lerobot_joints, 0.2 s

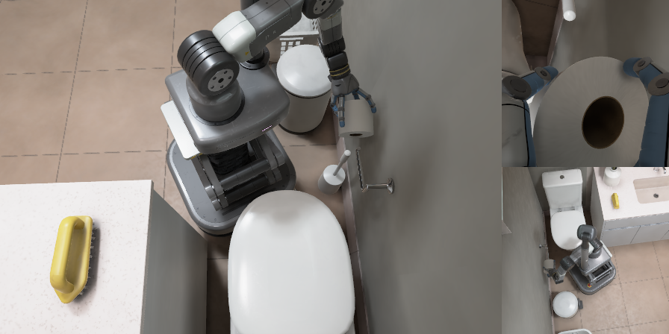R joints -97 73 90 108 -50 -58, 141 396 104, 73 5 -69, 52 62 59, 96, tips 0 -44 125, 55 0 123, 0 66 122, -89 0 113. Torso joints 49. Camera 494 -111 1096, -32 13 -94, 45 89 -3
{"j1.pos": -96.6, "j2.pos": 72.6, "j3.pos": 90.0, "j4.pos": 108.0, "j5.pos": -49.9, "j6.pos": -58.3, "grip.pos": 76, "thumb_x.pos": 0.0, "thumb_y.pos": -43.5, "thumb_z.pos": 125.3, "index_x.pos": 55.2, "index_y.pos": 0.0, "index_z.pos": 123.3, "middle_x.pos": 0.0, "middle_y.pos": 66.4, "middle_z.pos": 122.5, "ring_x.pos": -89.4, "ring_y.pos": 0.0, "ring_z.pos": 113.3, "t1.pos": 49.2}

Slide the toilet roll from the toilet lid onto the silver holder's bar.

{"j1.pos": -95.4, "j2.pos": 79.1, "j3.pos": 83.6, "j4.pos": 106.0, "j5.pos": -50.6, "j6.pos": -61.9, "grip.pos": 65, "thumb_x.pos": 0.0, "thumb_y.pos": -28.9, "thumb_z.pos": 122.9, "index_x.pos": 55.5, "index_y.pos": 0.0, "index_z.pos": 123.5, "middle_x.pos": 0.0, "middle_y.pos": 50.2, "middle_z.pos": 125.4, "ring_x.pos": -88.6, "ring_y.pos": 0.0, "ring_z.pos": 113.8, "t1.pos": 49.3}
